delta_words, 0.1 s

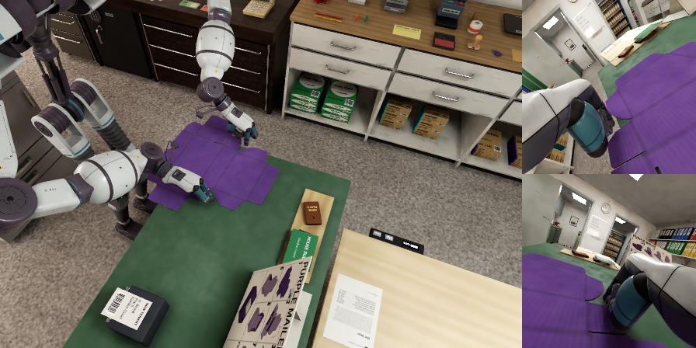R -162 1023 637, 53 83 -17, 63 -52 -58, 0, tips 30 54 100, 26 59 153, 9 54 93. L -35 1021 912, 18 98 -4, -88 18 43, 0, tips 30 -54 100, 26 -60 154, 8 -55 93. Base. Camera 1879, 2 81 59, 100 -3 0

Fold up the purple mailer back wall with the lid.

R right 1 down 3 away 15 tipaway 0t500501500i500501500m499500501 L left 11 down 3 near 11 tipright 3t500500500i500500500m500500500
